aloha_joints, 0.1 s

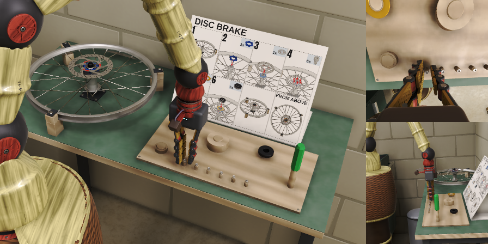R joints 44 18 39 98 0 24 -25, 388 -342 31, 0 0 -100, -32 -95 0, 16. Torso joints 248. Base. Camera -619 -385 969, 78 4 -63, 9 -99 4
[0.764, 0.318, 0.679, 1.715, 0.001, 0.423, -0.444, 0.12, 0.248, 0.000, 0.000, 0.000]

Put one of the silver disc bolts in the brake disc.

[0.764, 0.319, 0.679, 1.714, 0.001, 0.424, -0.444, 0.00, 0.248, 0.000, 0.000, 0.000]
